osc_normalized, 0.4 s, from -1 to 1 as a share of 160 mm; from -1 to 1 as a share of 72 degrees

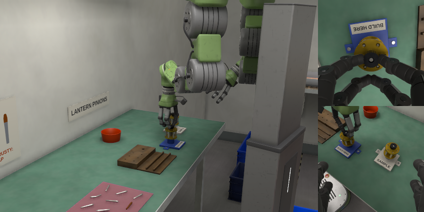R 321 -318 1017, 51 53 -68, 76 -64 8, 126, tips 18 -74 147, 18 74 147, -18 74 147, -18 -74 147. L 411 -89 895, 0 1 -100, -8 100 1, 17, tips 19 16 145, 18 -16 146, -18 -4 146, -18 5 146. Base. Camera -466 1146 1407, 58 -77 -27, -79 -61 2

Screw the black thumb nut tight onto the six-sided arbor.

[0.000, 0.000, 0.000, 0.000, 0.000, 0.000, -1.00, 0.000, 0.000, 0.000, 0.000, 0.000, 0.000, 0.000, 0.000, 0.000, 0.000, 0.000, 0.000, -0.006, -0.037, 0.000, 0.000, 0.000, -0.251, 0.97, 0.000, 0.000, 0.000, 0.000, 0.000, 0.000, 0.000, 0.000, 0.000, 0.000, 0.000, 0.000, 0.000, 0.000, 0.000]
